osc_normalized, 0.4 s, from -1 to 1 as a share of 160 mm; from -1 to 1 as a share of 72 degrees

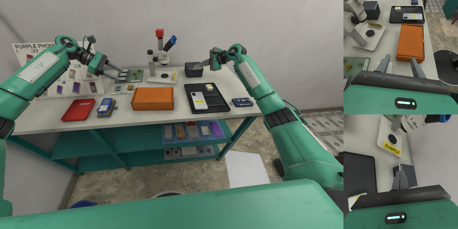R 834 -272 143, 63 58 -52, 64 0 77, 0. L 711 207 168, 4 -77 -63, -98 8 -16, 60. Base. Camera 134 -9 470, 67 -7 -74, -10 -99 0

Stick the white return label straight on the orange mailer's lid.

[-0.322, 0.426, 0.051, -0.003, -0.002, -0.018, 1.00, 0.000, 0.000, 0.000, 0.000, 0.000, 0.000, -0.09, 0.000, 0.000, 0.000]
